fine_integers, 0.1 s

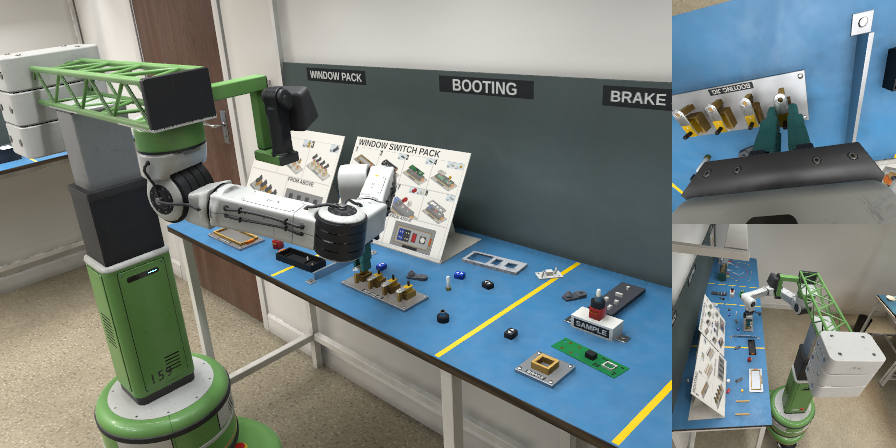R 445 388 901, 1 0 -100, -100 1 -1, 15. Base. Camera 1516 -553 1581, -72 59 -37, 66 75 -10
44506,38821,90128,-22069,22282,-50,1523,0,0,0

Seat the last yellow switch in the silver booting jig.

44497,39054,89294,-22057,22277,-67,22,0,-1,0
